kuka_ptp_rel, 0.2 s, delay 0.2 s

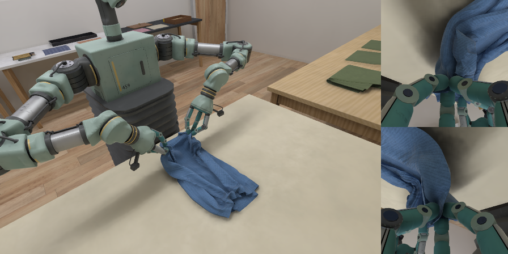R joints 80 54 -89 128 110 -58 -91, 381 -82 92, -1 65 -76, -100 5 5, 3, tips 0 -15 145, 7 0 147, -7 0 147. L joints 79 49 -87 128 107 -59 -85, 385 52 92, -1 -65 -76, 100 5 -5, 3, tips 0 14 144, 7 2 147, -7 0 147. Torso joints 282. Base. Camera 899 -369 601, -62 51 -59, 68 73 -8

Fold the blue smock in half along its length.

R: PTP_REL {A1 -0.51, A2 0.35, A3 0.75, A4 -2.26, A5 3.64, A6 1.48, A7 1.20}
R: GRIP(23.5)
L: PTP_REL {A1 -0.68, A2 0.38, A3 1.01, A4 -2.77, A5 4.56, A6 1.62, A7 0.26}
L: GRIP(21.9)
